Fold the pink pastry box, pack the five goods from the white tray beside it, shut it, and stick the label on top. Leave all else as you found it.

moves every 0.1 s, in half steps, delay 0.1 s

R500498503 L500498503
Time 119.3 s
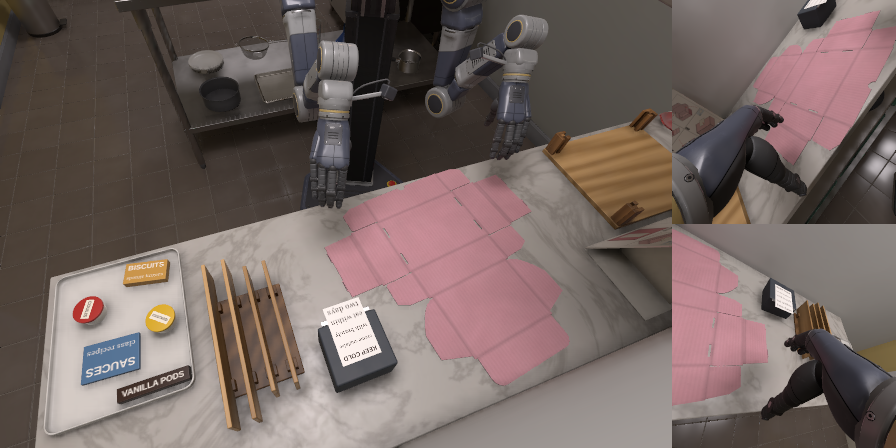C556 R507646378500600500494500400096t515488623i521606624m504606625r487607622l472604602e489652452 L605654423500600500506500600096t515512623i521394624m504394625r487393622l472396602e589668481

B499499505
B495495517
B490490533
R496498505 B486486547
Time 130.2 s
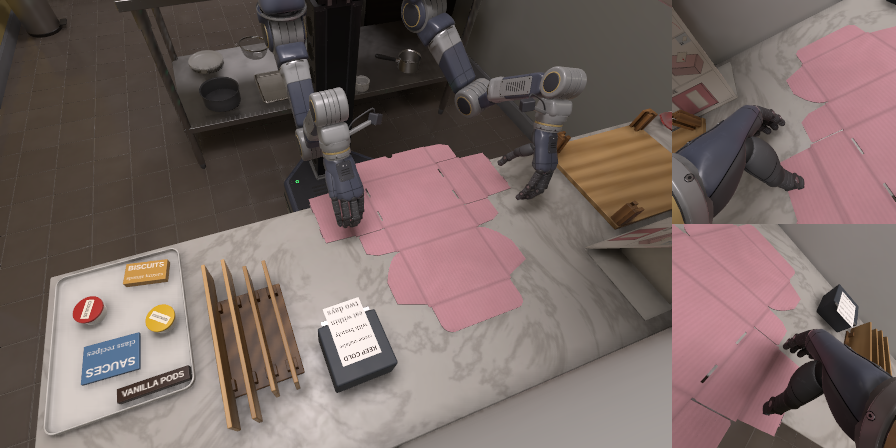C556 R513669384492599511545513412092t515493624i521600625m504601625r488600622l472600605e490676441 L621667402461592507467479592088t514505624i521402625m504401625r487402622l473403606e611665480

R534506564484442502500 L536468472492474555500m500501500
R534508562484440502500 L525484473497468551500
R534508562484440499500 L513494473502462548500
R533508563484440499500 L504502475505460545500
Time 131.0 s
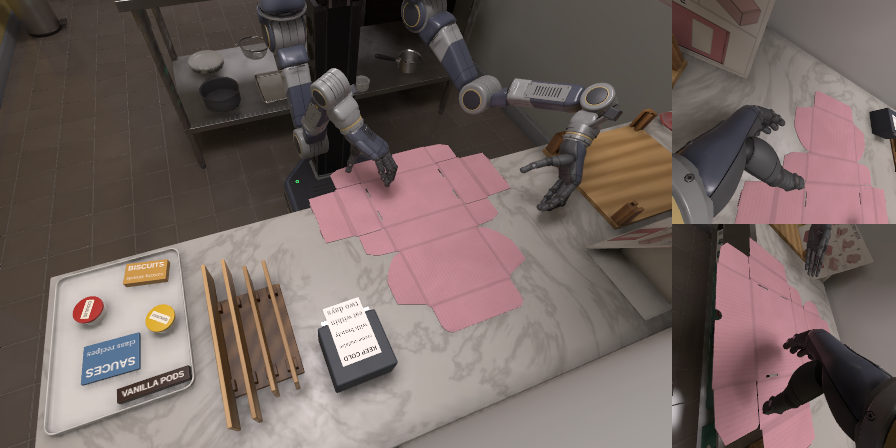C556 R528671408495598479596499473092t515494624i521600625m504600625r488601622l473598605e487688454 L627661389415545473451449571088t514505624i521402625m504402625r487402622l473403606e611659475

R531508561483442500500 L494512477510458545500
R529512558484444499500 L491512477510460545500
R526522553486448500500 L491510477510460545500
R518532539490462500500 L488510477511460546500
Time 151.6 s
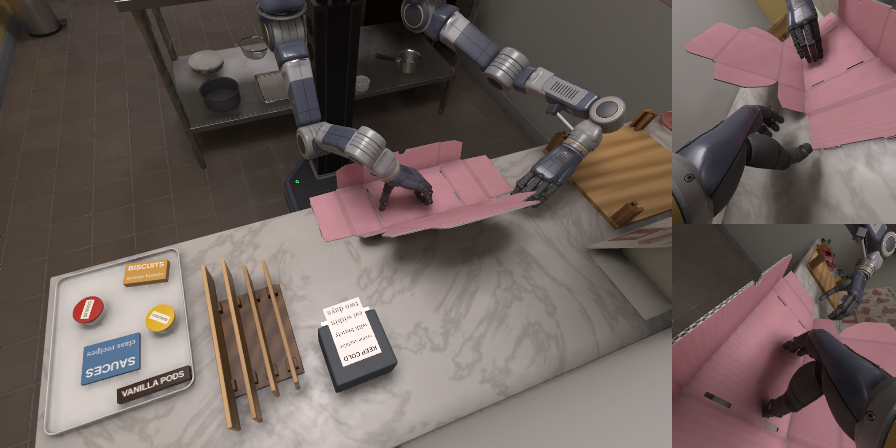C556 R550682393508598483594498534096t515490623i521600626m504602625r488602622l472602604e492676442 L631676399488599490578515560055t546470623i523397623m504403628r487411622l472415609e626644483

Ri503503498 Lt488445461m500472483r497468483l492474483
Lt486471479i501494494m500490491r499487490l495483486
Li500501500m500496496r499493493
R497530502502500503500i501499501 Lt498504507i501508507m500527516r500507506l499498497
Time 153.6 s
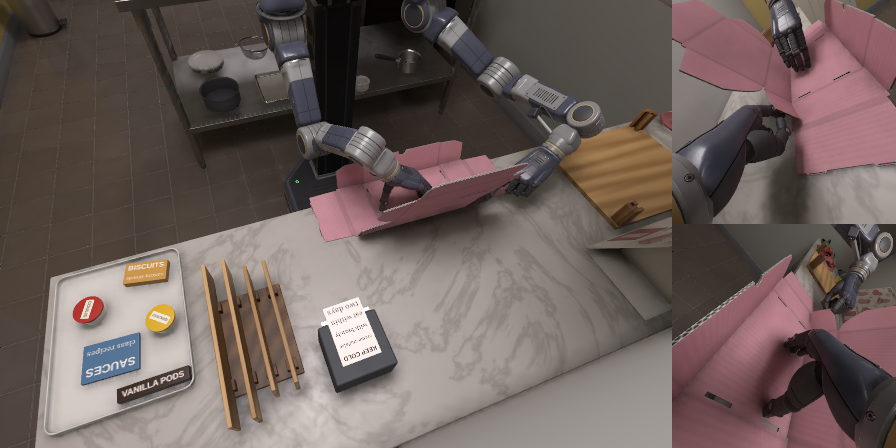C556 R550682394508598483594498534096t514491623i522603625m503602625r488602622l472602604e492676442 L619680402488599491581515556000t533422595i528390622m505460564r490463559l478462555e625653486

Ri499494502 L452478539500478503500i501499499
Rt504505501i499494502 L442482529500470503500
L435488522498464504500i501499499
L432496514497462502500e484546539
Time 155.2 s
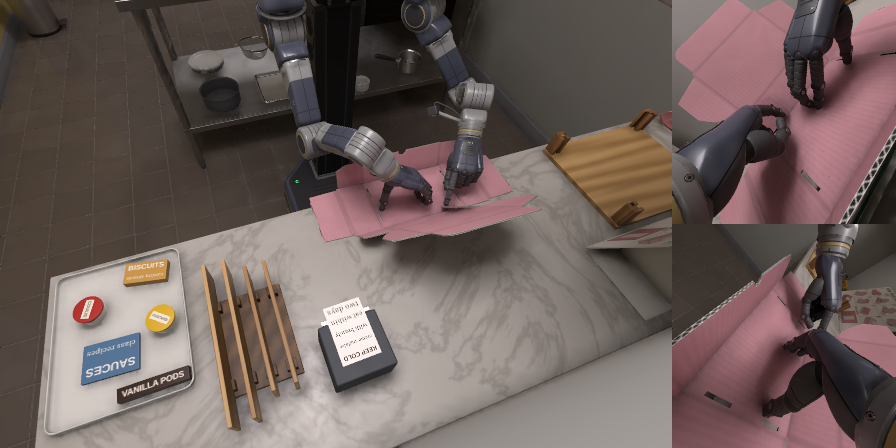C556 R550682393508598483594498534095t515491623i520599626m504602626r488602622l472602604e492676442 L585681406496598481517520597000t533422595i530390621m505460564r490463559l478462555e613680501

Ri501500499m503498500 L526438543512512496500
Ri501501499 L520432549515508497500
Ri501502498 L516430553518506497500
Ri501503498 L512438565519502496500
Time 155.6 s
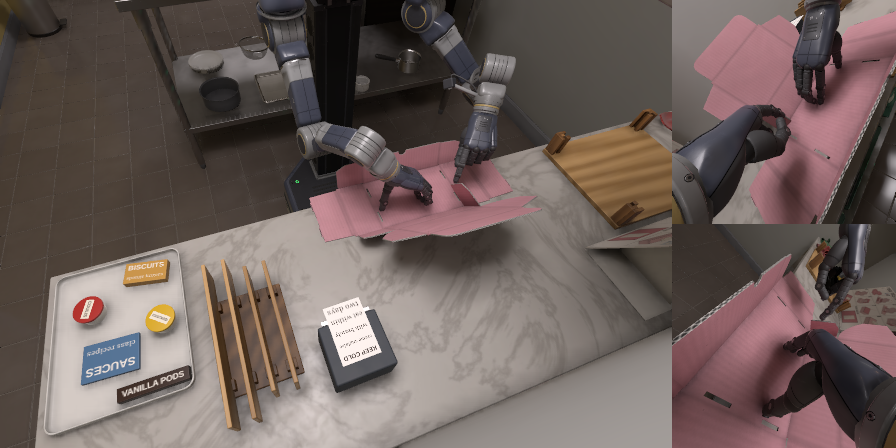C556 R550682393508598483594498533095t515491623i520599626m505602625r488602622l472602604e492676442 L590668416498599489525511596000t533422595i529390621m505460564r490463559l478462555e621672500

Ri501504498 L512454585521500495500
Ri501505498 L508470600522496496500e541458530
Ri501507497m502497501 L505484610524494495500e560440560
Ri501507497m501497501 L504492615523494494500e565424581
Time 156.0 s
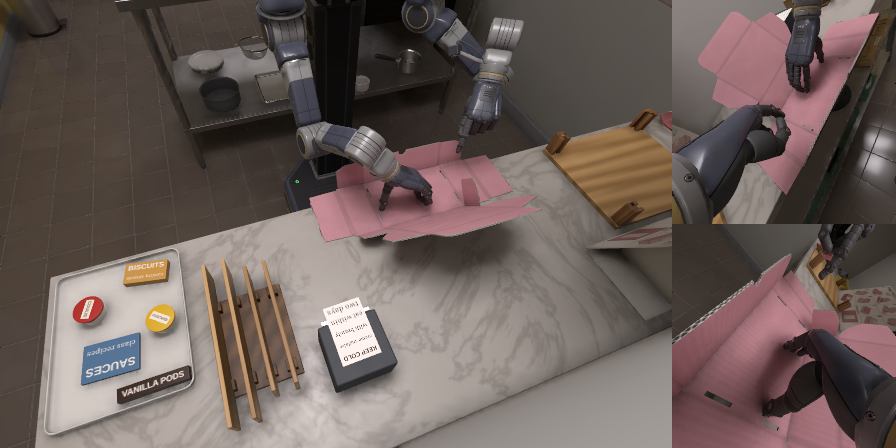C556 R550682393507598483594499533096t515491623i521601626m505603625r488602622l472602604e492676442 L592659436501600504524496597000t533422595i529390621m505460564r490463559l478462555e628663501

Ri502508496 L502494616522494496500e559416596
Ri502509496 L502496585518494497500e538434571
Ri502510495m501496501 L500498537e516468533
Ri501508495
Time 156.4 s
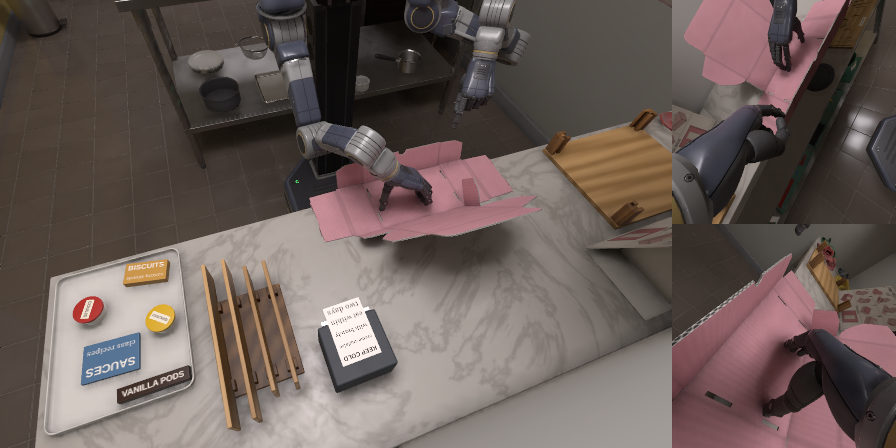C556 R550682393507598483594499533096t514491623i521604625m504603625r488602622l472602604e492676442 L593657456504599516520484597000t533422595i529390621m505460564r490463559l478462555e640648519

Ri501507496
Ri500501499
Ri499494503m501496502 Lt500502502m500501501
Ri499491504 Lt498517517i497501501m500502514r500500504l500501501
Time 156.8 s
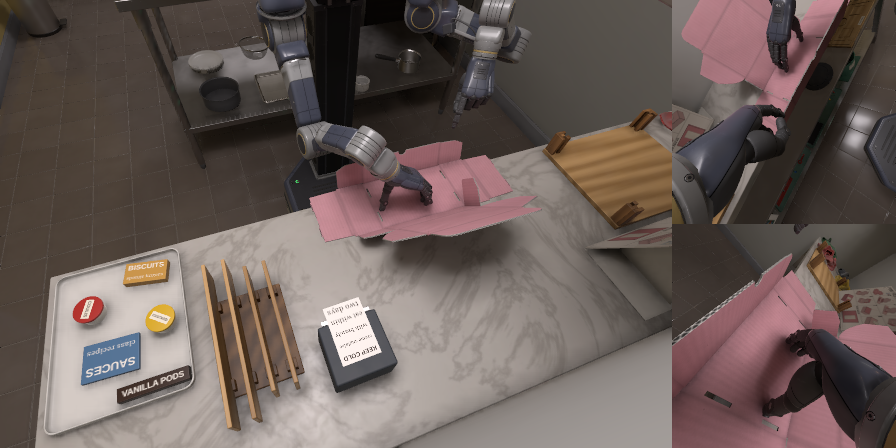C556 R550682393507598483594499534096t515491623i522611621m504603625r488602622l472602604e492676442 L593657457504598517520483597000t533422595i529390621m505460564r490463559l478462555e640647520

Lt493543530i495503503m500487544r499499532l501505517
Ri500496502 Lt487568528i493506503m499453558r497471559l499492542
Ri500496501 Lt487565514i495504502m499441544r497436556l495456551
Ri500496501 Lt488551500m499453518r498438531l492434532
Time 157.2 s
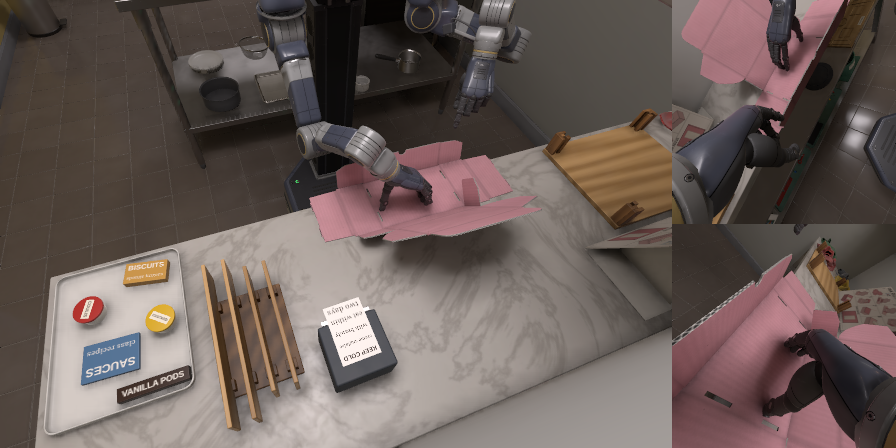C556 R550682393507598483594499534096t514491623i521604625m504603625r488602622l472602604e492676442 L593657457504598517520483597044t525474627i523394624m505435618r489452607l478464586e640647520

Ri500496501m501496502 Lt493528495m500477502l495442505
Lm500486500r500483497l498472494
Ri500495502 Lr500491498l500489495
Rm501496502
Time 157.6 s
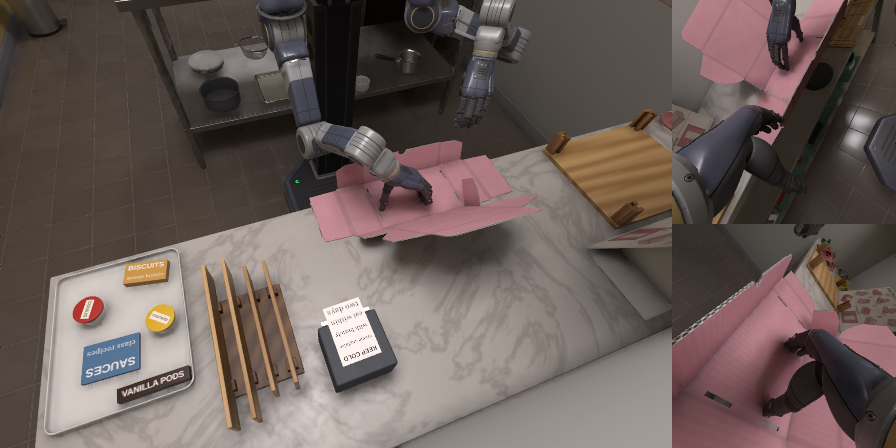C556 R550682393508598483594498534096t515491623i521604625m504602625r488602622l472602604e492676442 L593657457504598517520483597096t515512623i521394624m504397626r487397622l472398604e640647520

hold
Lr500499500
Ri500496501
hold
Rm500496501
hold
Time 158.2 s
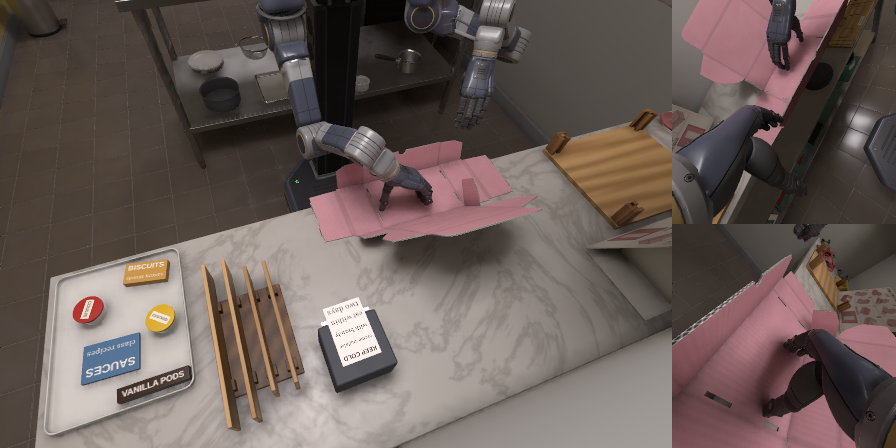C556 R550682393508598483594498534096t515491623i521602625m504602626r488602622l472602604e492676442 L593657457504598517520483597096t515513623i521394624m504394626r487393622l472396602e640647520

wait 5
Rm501496501
hold
hold
hold
hold
Ri501496501
hold
hold
hold
hold
Ri501495502
hold
hold
hold
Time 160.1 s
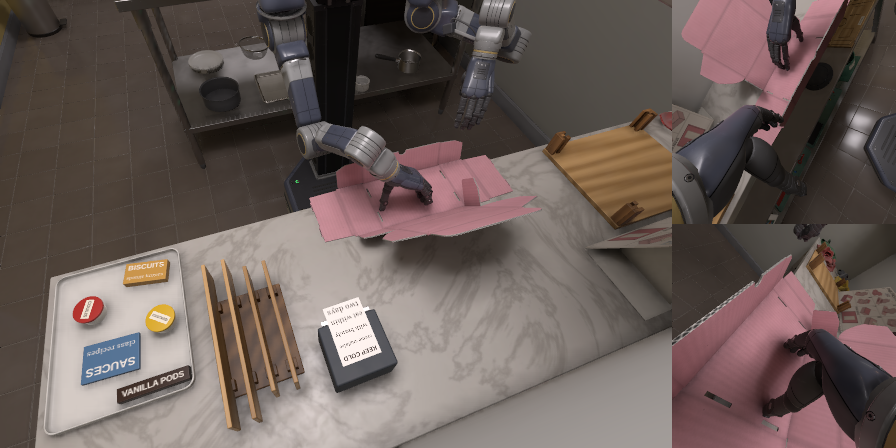C556 R550682393508598483594498534096t514491623i521602625m504602625r488602622l472602604e492676442 L593657457504598517520483597096t515512623i521394624m504394626r487393622l472396602e640647520

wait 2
L497506500
L493536497e502502523
L488566497e498516536
L487580495e489538530
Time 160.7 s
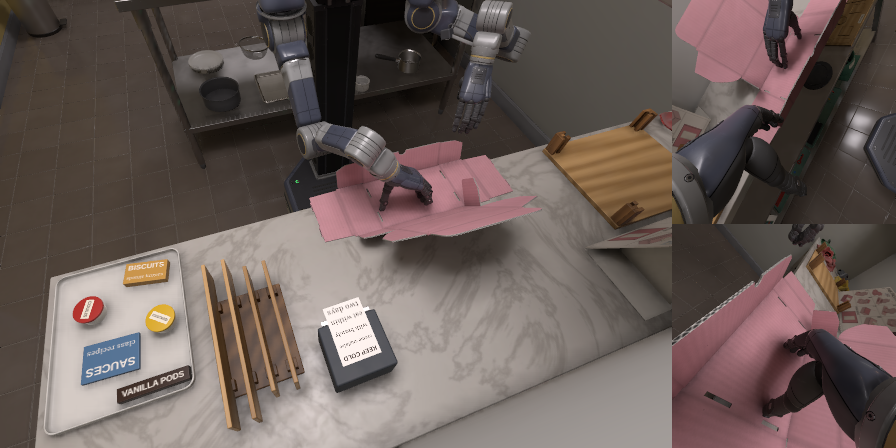C556 R550682393508598483594498534096t514491623i521602625m504602625r488602622l472602604e492676442 L593661457504598517519482596096t515512623i521394624m504394626r487393622l472396602e641647522

L490574490e484546519
Rm500497501 L503544473e492522499
L516510454
L521494443
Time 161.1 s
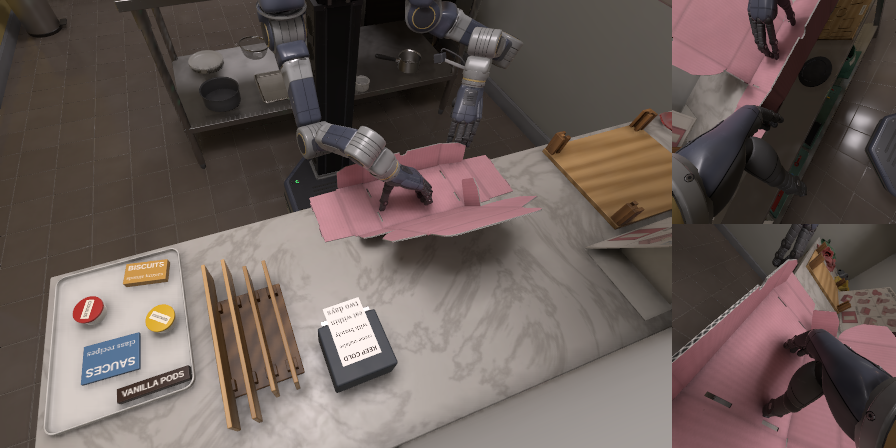C556 R550682393508598483594498534096t514491623i521602625m504602625r488602622l472602604e492676442 L592675453504598517520482596096t515512623i521394624m504394626r487393622l472396602e638654525

L520488442498498501500
L507486441496496501500m499499499
Ri501496501 L490488441494492502500
L470492448496490501500
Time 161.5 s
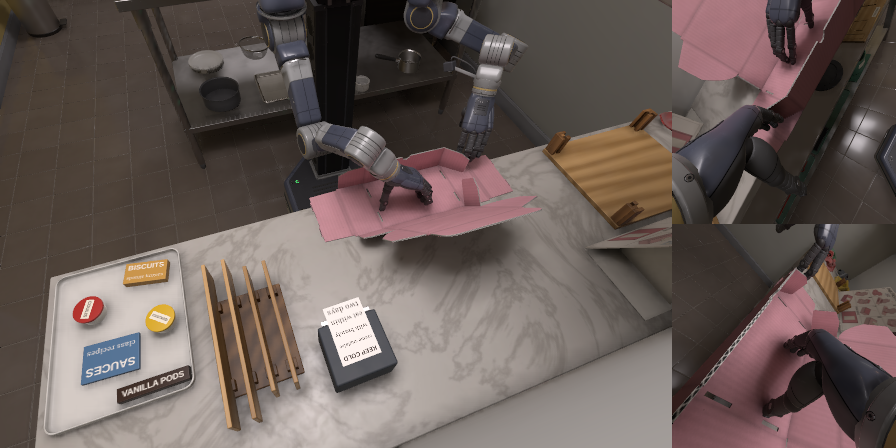C556 R550682393508598483594498534096t514491623i521602625m504602625r488602622l472602604e492676442 L595673440503599516518484597096t515512623i521394624m504395626r487393622l472396602e638651517

L455494458497488500500m500498499
L446498470499486498500m500499500e490480445
L442504477500486500500i500497499
L442510487500488500500
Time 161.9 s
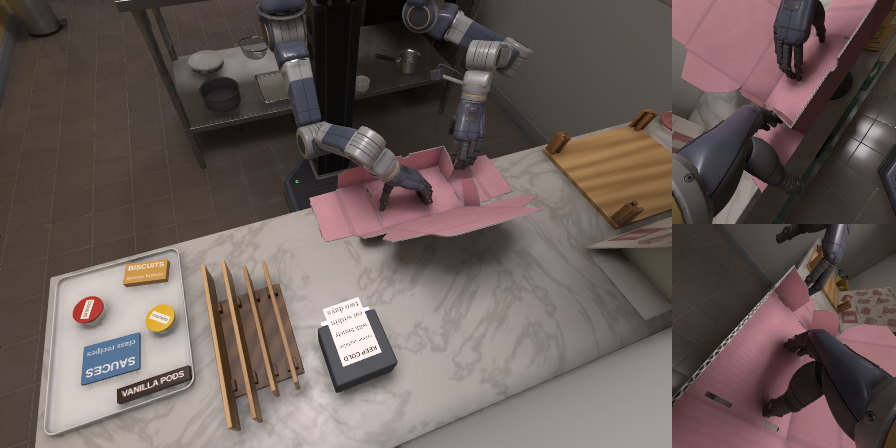C556 R550682393508598483594498534096t514491623i521602625m504602625r488602622l472602604e492676442 L585672432501599515508485599096t515512623i521396625m503393625r487393622l472396602e637648505

L443514496502488499500i501498499
L447516506503490500500
L455516513503494500500
L463516517503498500500
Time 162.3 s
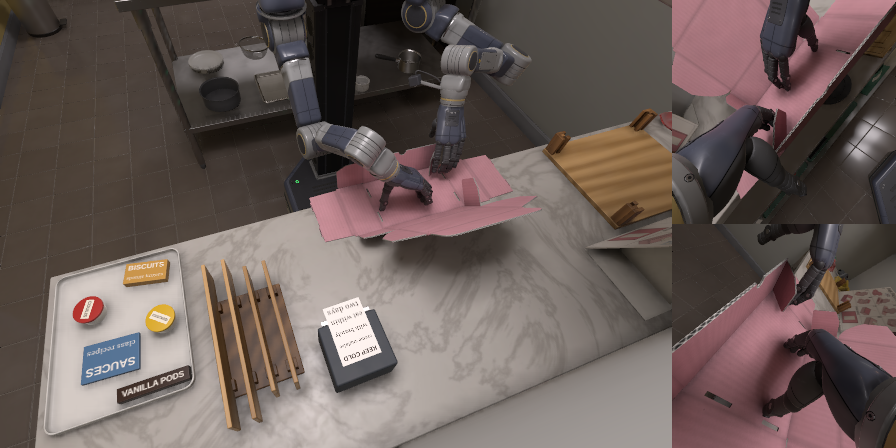C556 R550682393508598483594498534096t514491623i521602625m504602625r488602622l472602604e492676442 L575674432500599516500484599096t515512623i521394624m503393625r487393622l472396602e633648495

L470514519504500499500
L482508513i501501500
Ri501495502
Li501502501
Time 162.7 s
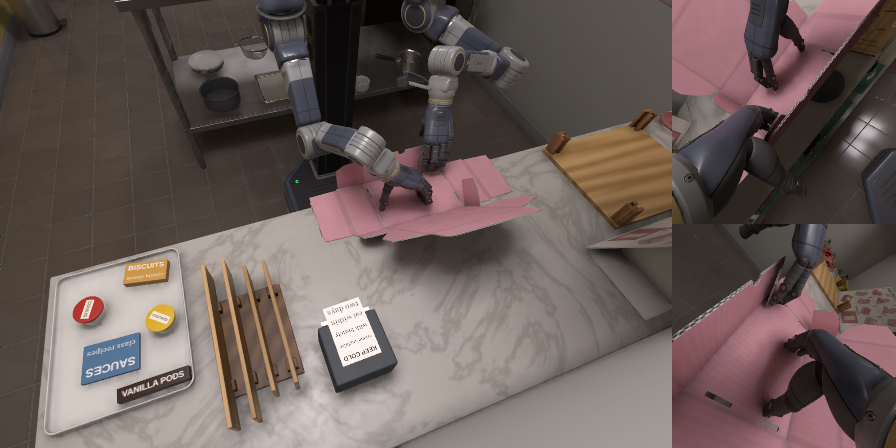C556 R550682393508598483594498534096t514491623i521602625m504602625r488602622l472602604e492676442 L569677435500598517499483598096t515513623i521393623m503393625r487393622l472396602e630649492

Rm501497500 Li500502501
Li500504501
Li500505501
Li500506502
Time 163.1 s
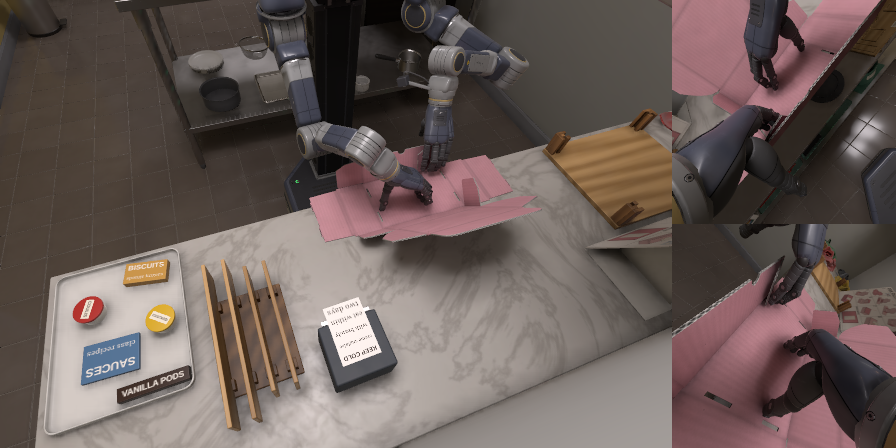C556 R550682393508598483594499534096t514491623i521601626m504602625r488602622l472602604e492676442 L569677435500598518499482598096t515513623i522395624m503393625r487393622l472396602e630649492

Li499508502
Ri501497501 Li499509502
Rm501497501 Li499507502
L500500500i500507502
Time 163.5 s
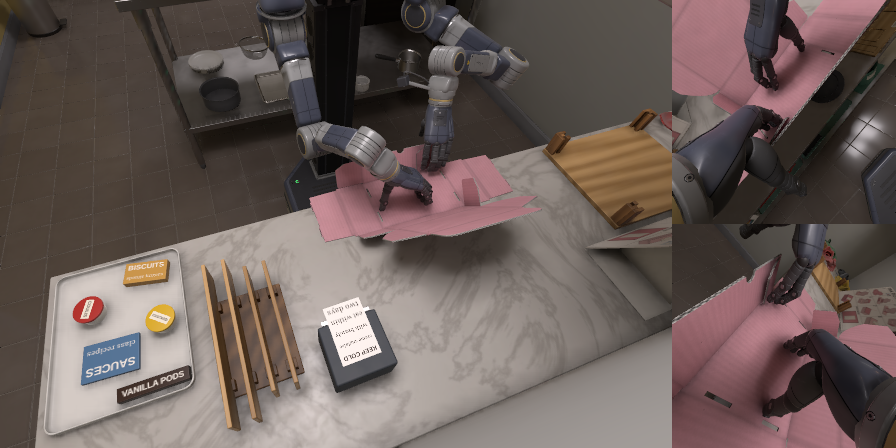C556 R550682393507598483594499534096t514491623i521602626m504602625r488602622l472602604e492676442 L569677435500598517499483598096t515513623i521401626m503393625r487393622l472396602e630649492

Li500507502
L502500499t500491501i500504501m501504500r500503500l500502501
L514484495498502501500t500482502i500498500m501513501r500512500l501509504
Rm500497501 L530464491496504501500t500483501i500496499m500513500e517478517
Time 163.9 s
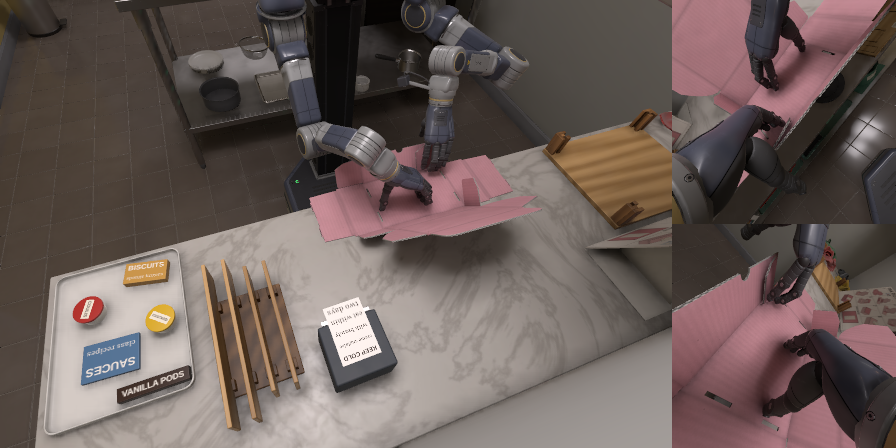C556 R550682393507598483594499534096t514491623i521602626m504602625r488602622l472602604e492676442 L569677435500598517500483598096t515511623i521403627m504394625r487394622l472396603e630649492

L541450485496506501500t500486501i500495499m500512500r500511500
Ri501497500 L546444485497510500500t500489500m500512500r500511500l500506503
L551440488497518500500t500495500m500512500r500512500l500513503
L555442495496526501500t500496500i500499500m500505500r500510500
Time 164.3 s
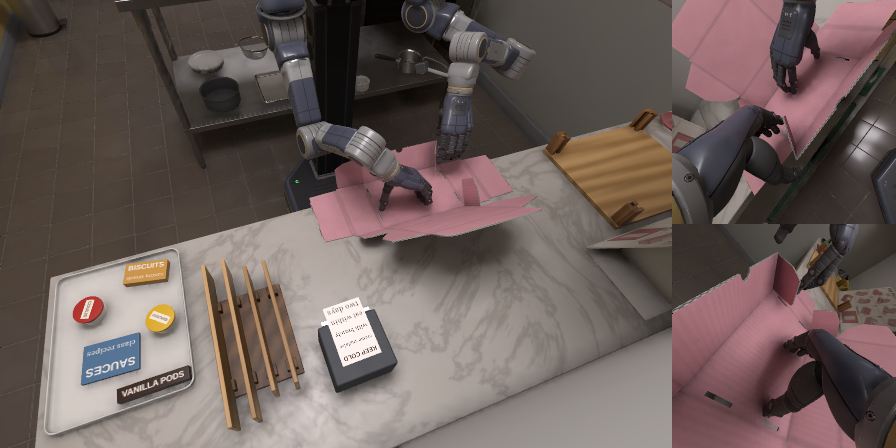C556 R550682393508598483594499534096t514491623i521602626m504602625r488602622l472602604e492676442 L577667432501599515504485599072t515491625i521398626m504410625r487409622l472405607e634644496

L553468516488540501500i500498500m500505500r500505500l500507501
Ri502499500 L545500539481552501500t500495500i500502501m500501500r500495500l500494499
Ri502500499m500497502 L538520554480558502500t499500500i500501500m500502500r500501500l500496500
Ri502501499 L537524555480560502500t499500500i500509500m500502500l500502500e493570596
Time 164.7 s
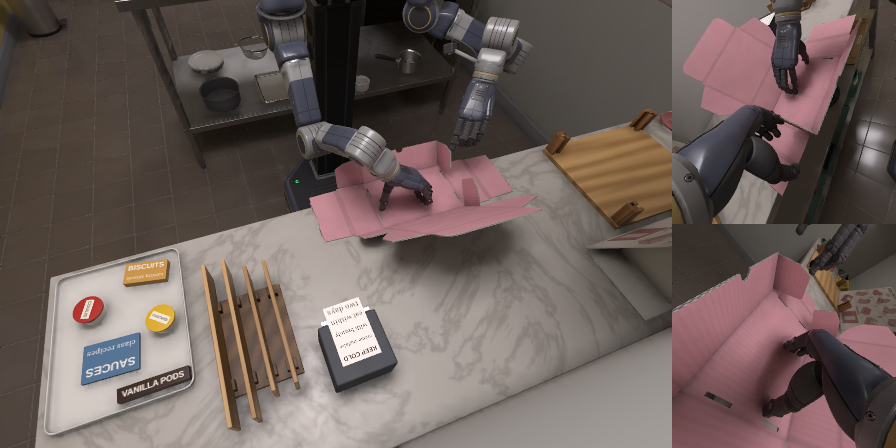C556 R550682393508598483594499534096t514491623i521601626m504602625r488602622l472602604e492676442 L589660437503600503538496593063t515486625i521399626m504418625r487415622l472413609e638648508

Ri502502499 L536528553477560499500t500501500i500511500e481566590
Ri502504498 L536534550474558499500i500510500m500501500e471568583
Ri501505497 L535550549471554494500i500510500
Ri501506497 L533566543462548488500i500510500
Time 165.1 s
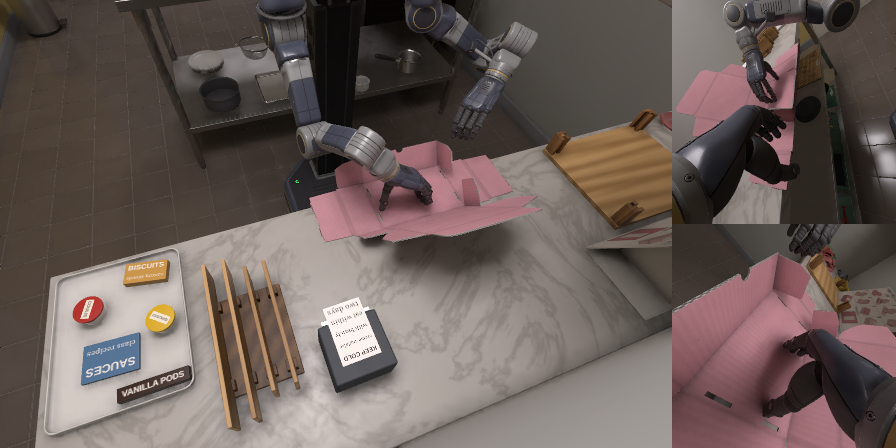C556 R550682393508598483594498534096t514491623i521601626m504602626r488602622l472602604e492676442 L598667448500599483573511567057t515487625i521410626m504420625r487419622l472417609e634663528

Ri501506497 L525582531454536484500t501489499i500503500m500503499
Ri502507497m500498501 L518592522450522482500t500501500i500500499m499500500
Ri501507497 L513584511454512481500t500502500i500502500m500499500e360586548
Ri501507496 L508572504461506484500e368564525
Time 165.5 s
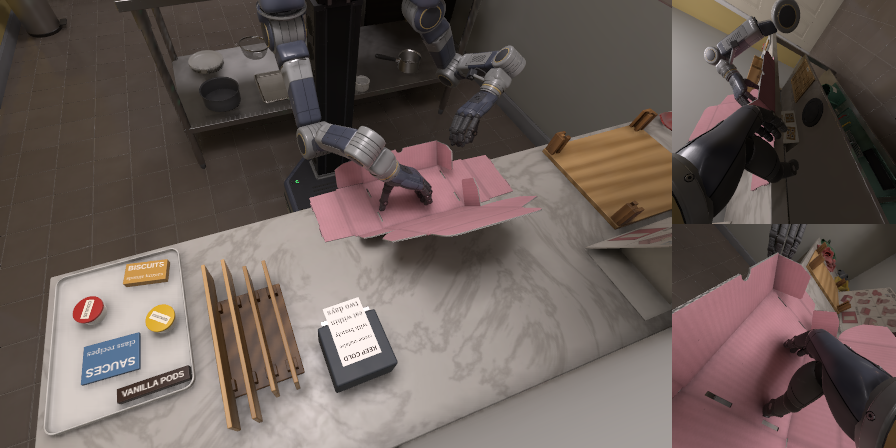C556 R550682393508598483594498534096t514491623i522604625m504602625r488602622l472602604e492676442 L603685453504586450588520543049t515483624i521416625m504421625r487419622l472417609e612685545

Ri501507497 L507566503466504487500e360558490
Ri501506497m501497501 L512562486468502486500e350554438
Ri500506497 L519558464467496484500e366536412
Ri500505497 L522538455475494489500e434514446
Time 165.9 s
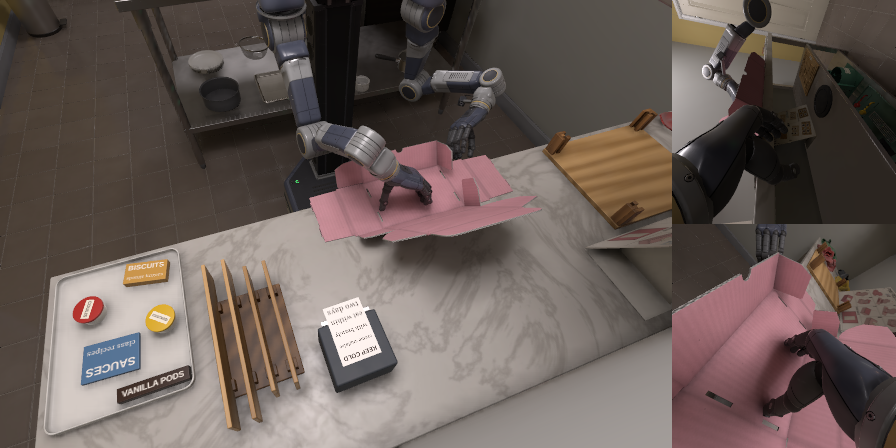C556 R550682394508598483594499534096t514491623i522607624m503602625r488602622l472602604e492676442 L605697452511571431591522536052t515486624i521419626m504419625r487419622l472417609e580699542

Ri500505497 L526506454487492495500e510500493
Ri499500499 L527472466493494497500e550496511
Ri499496501 L523448484e557494508
Ri499495502 L515434490500500500500e569488507
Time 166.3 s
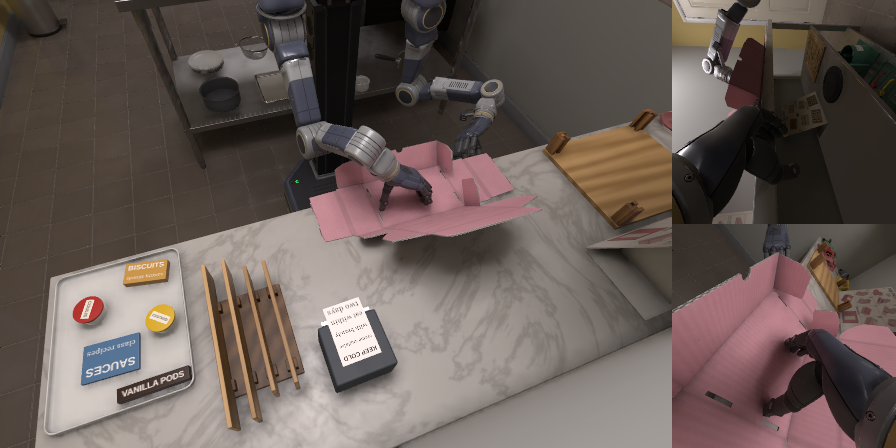C556 R550682393507598483594499534096t514491623i521606624m504603625r488602622l472602604e492676442 L612697442518560422590522537052t515486624i521419626m504419625r487419622l473417609e576700536

Ri500496501 L508432484504504502500e587480509
L505436477506512505500l498501500
L501440467510518507500
Ri500496501 L496444461514522510500l498500500
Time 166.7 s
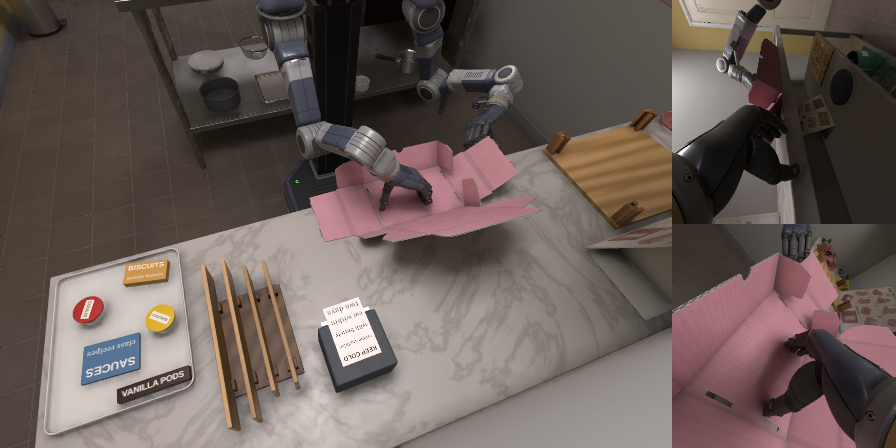C556 R550682393507598483594499534096t514491623i521604625m504602625r488602622l472602604e492676442 L613683439511564424592523532052t515486624i521419626m504419625r488419622l473418609e595695538

L490446455520526510500
Rm502497502 L483450453524526513500
Ri500495502 L480452451525524511500l501500500
L471454452530516511500
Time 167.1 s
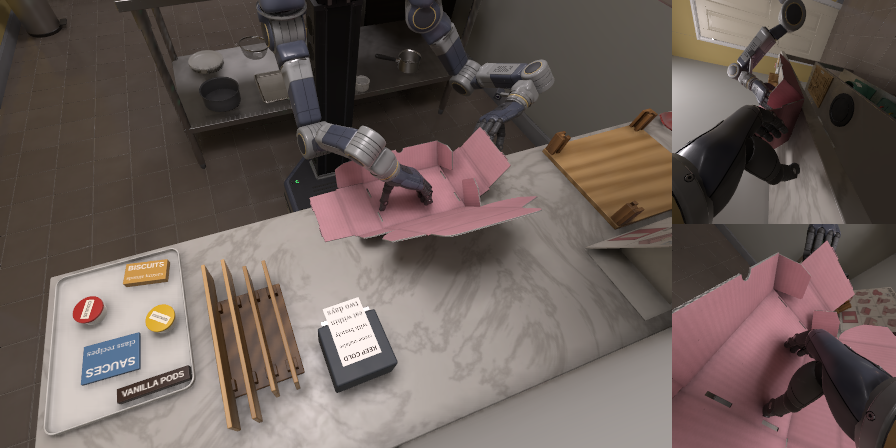C556 R550682393508598483594499534096t514491623i521604625m504602625r488602622l472602604e492676442 L610672430492575435595527519052t515486624i521419626m504420625r487419622l472417609e620681528

Ri501495502 L463454455533508508500e548426429
L456458460535502504500e536428433
L452464463536500502500e524432431
Ri500496501 L446468462537498500500
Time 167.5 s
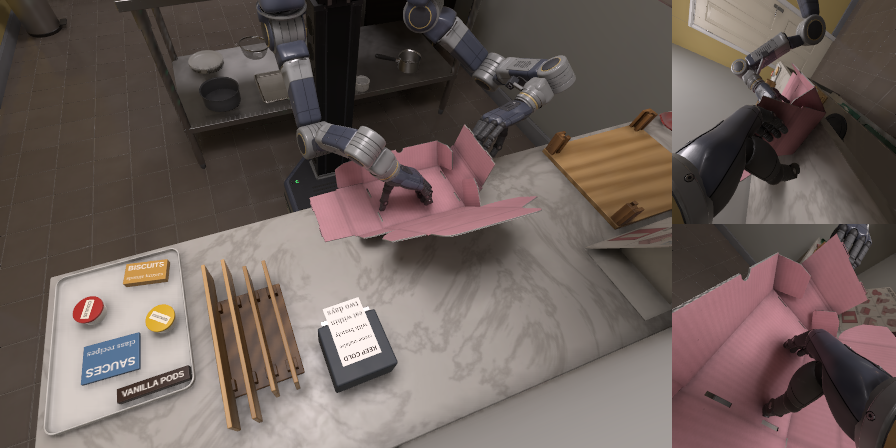C556 R550682393508598483594498534096t515491623i521602625m504602625r488602622l472602604e492676442 L602663421484589457594527520052t515486624i521419626m504420625r487419622l473417609e631665511

L444472464538494498500m499500500
L460482475527496496500
Rm501498501 L483492490510498497500
L498476497502498496500e505476494
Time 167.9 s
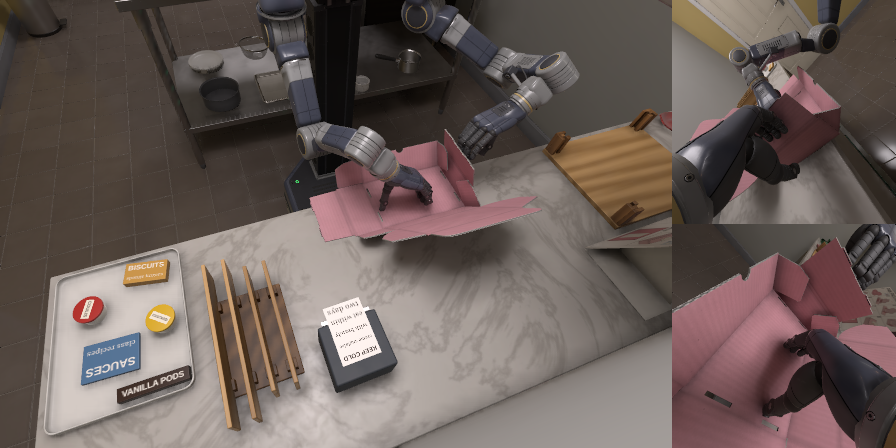C556 R550682393508598483594498534096t515491623i521602625m504602626r488602622l472602604e492676442 L593658416486596477594520527051t515486624i521419626m504421625r487419622l473417609e632652497

L502446496501498494500m500498501e513448491
L504428495501498492500e512432482
L504426495503500490500e504436478
L500448497e500456483
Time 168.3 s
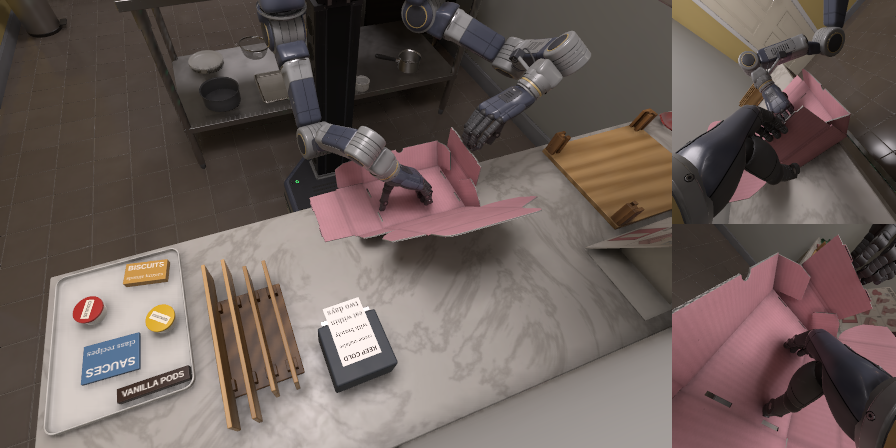C556 R550682393508598483594498534096t514491623i521602625m504602625r488602622l472602604e492676442 L593648415490597478594516529052t515486624i521419626m503420626r487419622l473417609e634642494

L499480498
Ri500495501
Rm501498500 Lm501501499
Lt500502500i500499500m501499499r500499500l500498500
R495510503503502505500t504501499i500499500m501503500r500504500l500503499 L499500498t500510500i500490500m500491500r500490500l499490499
